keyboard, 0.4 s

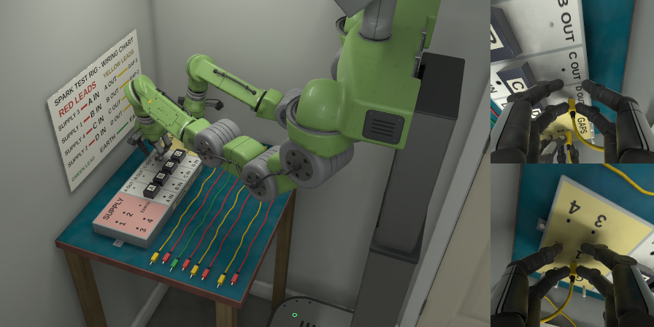R -165 1028 1384, -19 98 6, 8 8 -99, 23, tips 18 -20 147, 18 19 147, -18 12 144, -18 -11 143. L -262 1025 1278, 4 98 20, -84 -8 54, 24, tips 18 20 147, 18 -20 146, -18 -11 143, -18 12 143. Base. Camera 1092, 1 64 77, 100 -2 0

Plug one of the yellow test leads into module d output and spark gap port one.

R> d1 f2 j1 L> f2 s1 i1 l1
